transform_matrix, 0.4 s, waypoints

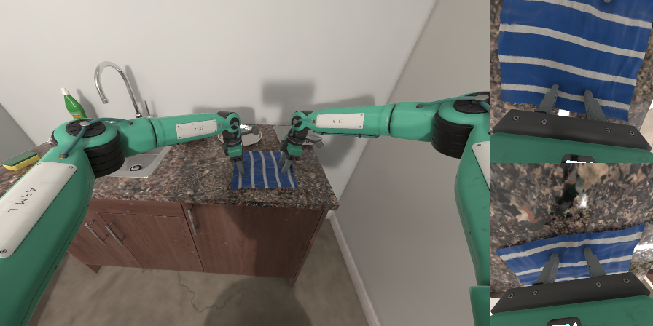R 705 -207 925, 1 23 -97, -100 5 1, 49. L 713 -35 925, -1 -24 -97, -100 5 0, 49. Camera 142 -7 1382, 79 -6 -61, -7 -100 0
right matrix: -0.052 -0.999 0.007 0.705 -0.972 0.052 0.230 -0.207 -0.230 0.005 -0.973 0.925; gripper: 0.049
left matrix: -0.044 -0.999 -0.012 0.713 -0.971 0.045 -0.236 -0.035 0.237 0.001 -0.972 0.925; gripper: 0.049

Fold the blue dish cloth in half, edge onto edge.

right matrix: -0.052 -0.999 0.006 0.707 -0.972 0.052 0.231 -0.207 -0.231 0.006 -0.973 0.922; gripper: 0.035
left matrix: -0.052 -0.999 -0.015 0.715 -0.970 0.054 -0.236 -0.034 0.236 0.002 -0.972 0.922; gripper: 0.039
